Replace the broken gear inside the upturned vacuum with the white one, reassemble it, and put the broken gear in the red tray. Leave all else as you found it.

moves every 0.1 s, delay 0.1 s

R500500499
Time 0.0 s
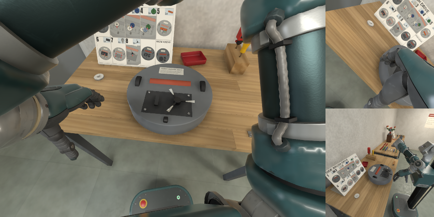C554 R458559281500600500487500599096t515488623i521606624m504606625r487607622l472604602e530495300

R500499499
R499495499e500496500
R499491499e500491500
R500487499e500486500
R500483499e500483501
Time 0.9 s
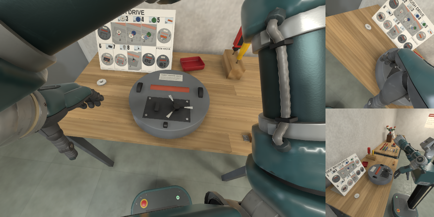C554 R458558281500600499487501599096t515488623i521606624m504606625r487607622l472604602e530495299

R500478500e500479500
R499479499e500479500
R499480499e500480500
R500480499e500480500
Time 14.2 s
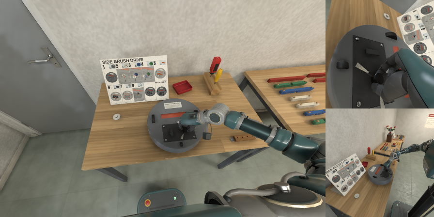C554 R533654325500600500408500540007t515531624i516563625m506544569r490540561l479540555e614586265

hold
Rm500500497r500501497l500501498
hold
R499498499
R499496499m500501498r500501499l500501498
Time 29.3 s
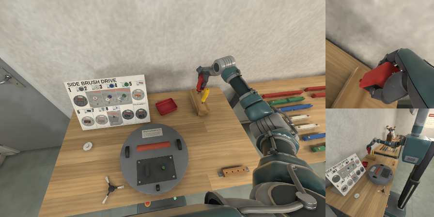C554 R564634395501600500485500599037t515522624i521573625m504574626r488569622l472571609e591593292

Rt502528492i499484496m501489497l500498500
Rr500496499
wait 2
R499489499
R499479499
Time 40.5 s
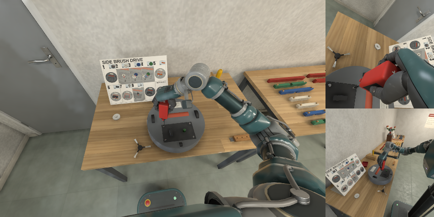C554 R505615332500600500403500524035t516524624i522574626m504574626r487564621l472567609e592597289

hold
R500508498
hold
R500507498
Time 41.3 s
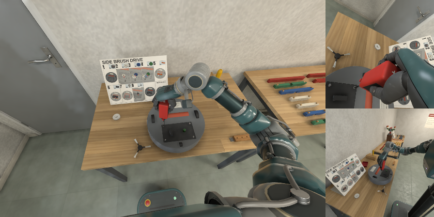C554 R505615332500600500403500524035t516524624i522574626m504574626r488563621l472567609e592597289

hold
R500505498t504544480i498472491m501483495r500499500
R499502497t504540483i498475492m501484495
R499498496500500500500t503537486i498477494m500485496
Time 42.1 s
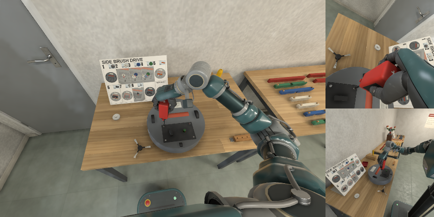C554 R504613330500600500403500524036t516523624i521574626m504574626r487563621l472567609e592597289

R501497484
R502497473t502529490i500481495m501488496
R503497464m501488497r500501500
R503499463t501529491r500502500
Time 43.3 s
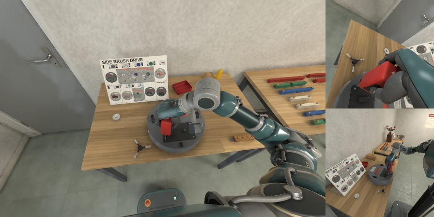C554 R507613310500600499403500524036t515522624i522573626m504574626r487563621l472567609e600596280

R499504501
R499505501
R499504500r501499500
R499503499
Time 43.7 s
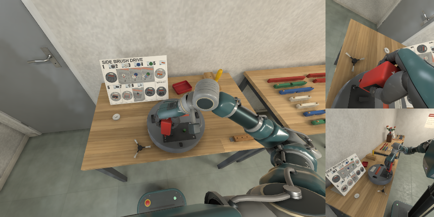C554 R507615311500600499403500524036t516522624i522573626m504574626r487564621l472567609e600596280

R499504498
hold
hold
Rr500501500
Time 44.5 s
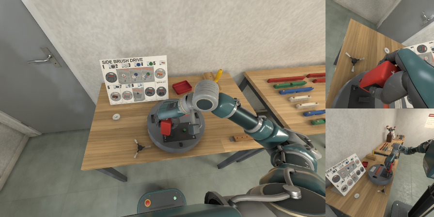C554 R506615311499600500403500524036t516522624i522573626m504574626r488563621l472567609e600597279

R499493499
hold
Rt501529491r500501500
hold
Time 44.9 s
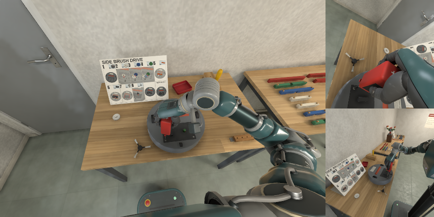C554 R507614311500600499403500524036t516522624i522573626m504574626r488563621l472567609e600596280

hold
R499500499
R499501500r500499499
R499503500
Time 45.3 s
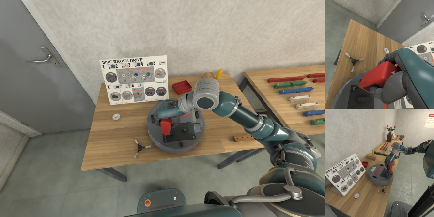C554 R507614311500600499403500524036t516522624i522573626m504574626r487563621l472567609e600596280

R499503499
R499503499
R499503499r501498500
hold
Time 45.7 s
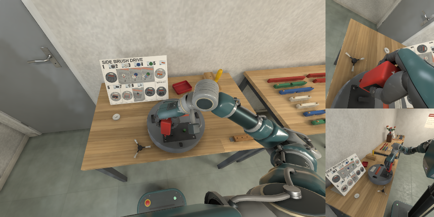C554 R506615312499600499403500524036t516522624i522573626m504574626r487563621l472567609e600597280

R499502499500500500500
Rr500501500
hold
hold
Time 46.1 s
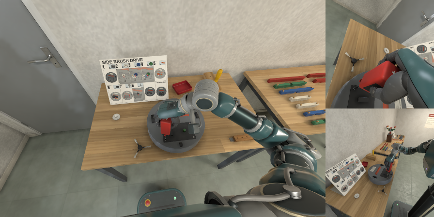C554 R506615312499600500403499524036t516522624i522573626m504574626r488563621l472567609e600597280

R499497498r500499500
R499493498
R499493499
hold
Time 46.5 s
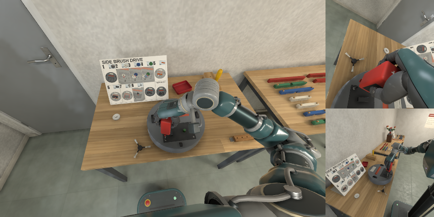C554 R506614311499600499403500524036t516522624i522573626m504574626r487563621l472567609e600596280

R499498498
hold
hold
R499500499
R499501499
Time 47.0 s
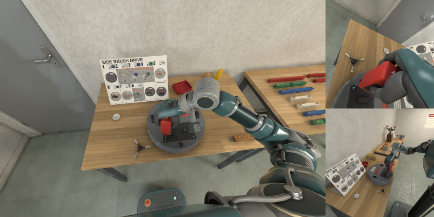C554 R506614311499600499403499524036t516522624i522573626m504574626r487563621l472567609e600596280

R499502498
R499503498
R499503499
R499503499
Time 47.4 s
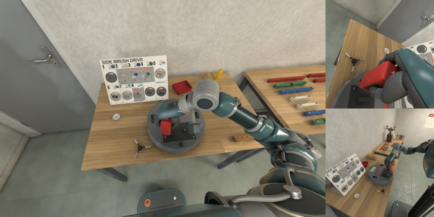C554 R506615311499600499403499524036t516522624i522573626m504574626r487563621l472567609e600596279

hold
R500502499500500500500
R500502499
hold
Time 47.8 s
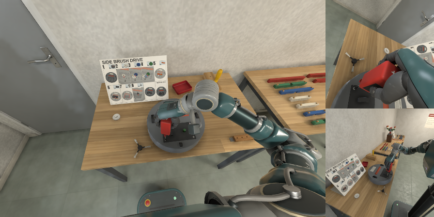C554 R506615312499600500403499524036t516522624i522573626m504574626r487563621l472567609e601597279

hold
Rt503535487i499479494m500486495r501500500
R499504499t505546479i499473491m500483494
R499505499t505547478i498472491
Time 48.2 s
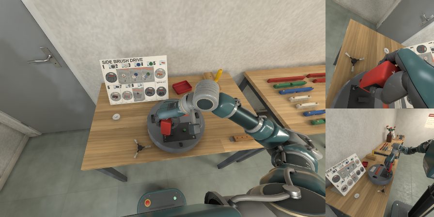C554 R507615312499600500403499524036t516523624i522573626m504574626r487563621l472567609e601596279

R499506498t505548477i498471491m501482494r500494498l501499500
Ri498470490
R499507499
Rm501481494r501500500
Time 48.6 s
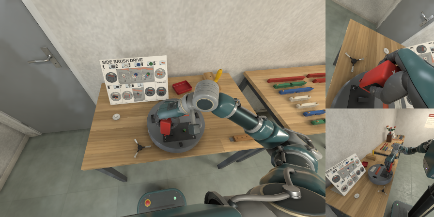C554 R506615312499600500403499524035t516523624i521574626m504573626r487561621l473566609e601597279

R500507499
hold
hold
Rt504547477r500498500
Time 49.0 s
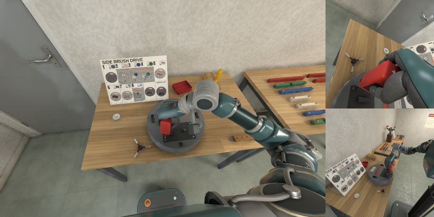C554 R506615312499600500403499524035t516524624i521574626m504574626r488561621l473566609e601597280

hold
hold
R500507499t505547477r500502500
hold
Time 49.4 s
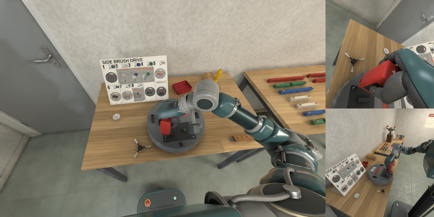C554 R506615312498600500403498524035t516524624i521574626m504574626r487561621l473566609e601597280

R499507499
Rr501497499
hold
R500507498
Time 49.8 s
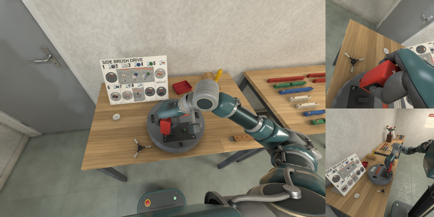C554 R506615312499600500403499524035t517524624i521574626m504574626r487561621l473566609e601597280

hold
R500507499r500499500
hold
hold
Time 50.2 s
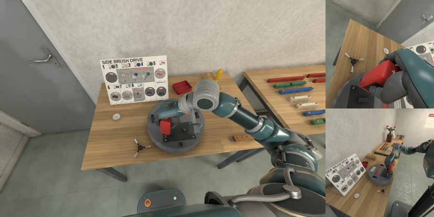C554 R506615312499600500403499524035t517524624i521574626m504574626r488560620l473566609e601596280

R499506499r500501500
hold
R499507498
Rr500498500
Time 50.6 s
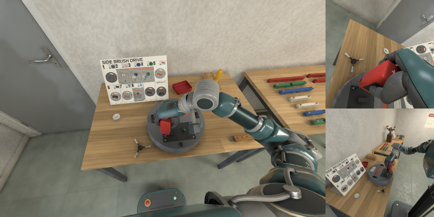C554 R506615312499600500403499524035t517524624i521574626m504574626r487561621l473566609e601596280

hold
R500507499
Rr500503501
hold
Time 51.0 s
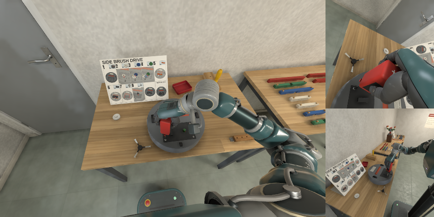C554 R506615312499600500403499524035t517524624i521574626m504574626r487560621l473566609e601596280

hold
Rr501500500
hold
Rt504544479i499471490m501482494
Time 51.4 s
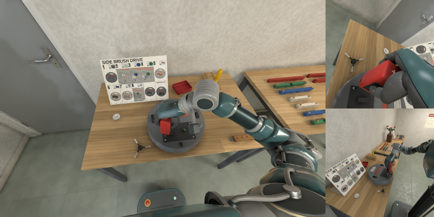C554 R506615312499600500403498524035t517524624i521574626m504574626r487562621l473566609e601596280

R499504498t503540483i499473492m501484495
R499501497t502537485i499475493
R499497496500500500500t502535487i500476494m500485496
R499493496t502533488i500478494m500486496
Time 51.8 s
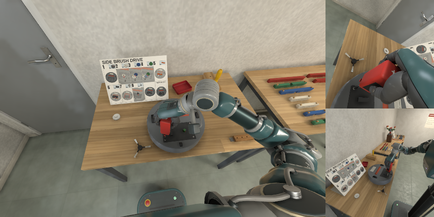C554 R506615311499600500403499524035t517524624i521574626m504574626r488561621l473566609e601596280

R499491497t501532489
R501493498t501531490i499479495
R509496500
R520497501t502530490i498480495m500487496
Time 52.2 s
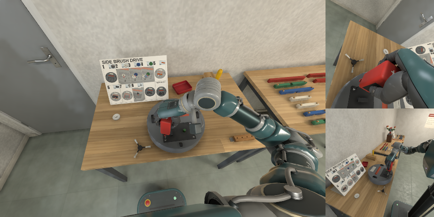C554 R507612310499600500403499524036t517523624i522574626m504574626r488562621l473566609e601595280

R535497503
R545497504500500501500
R550497505r500501500
R549498504i500481495
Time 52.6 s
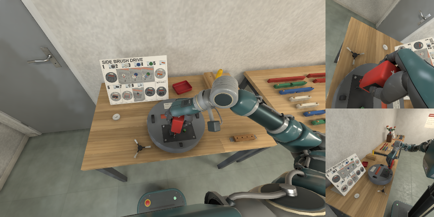C554 R521611312498600500403498524036t517523624i521574626m503574626r488561621l473566609e613585269

R545500504
R538501504
R526503503
R514503502
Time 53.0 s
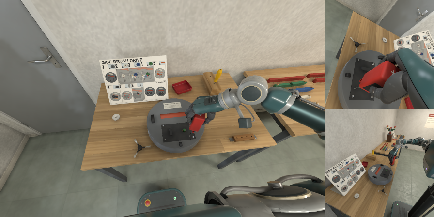C554 R540612314497600500403497524036t516523624i521574626m503574626r488562621l473566609e624561255

R505502501
R500500500
hold
Rr500500499
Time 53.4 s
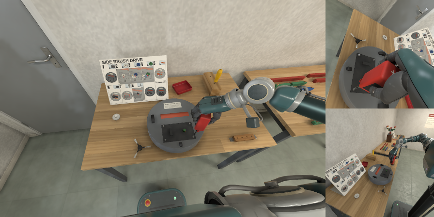C554 R544613315498600500403498524036t516523624i522574626m503574626r488562621l473566609e625552254

hold
R499501500t503529490r500499500
R499503501
R498504500
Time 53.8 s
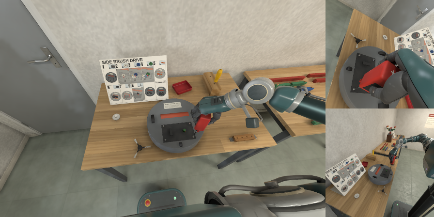C554 R545613315498600500403498524036t517523624i522574626m503573626r487561621l473566609e625552254

R498503499r500501500
R498503499
R498502499
R498501499
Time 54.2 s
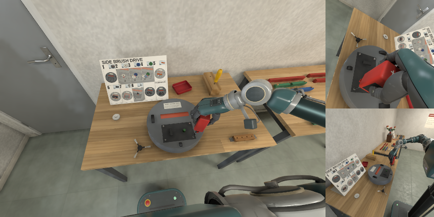C554 R544615315498600500403498524036t517523624i522574626m503573626r487561621l473566609e625555254

hold
hold
R499501499t503536487i499477494m501486496r500499500
R499503499t504547478i499471490m501483494
R499505499t505548477i499470490m501482494
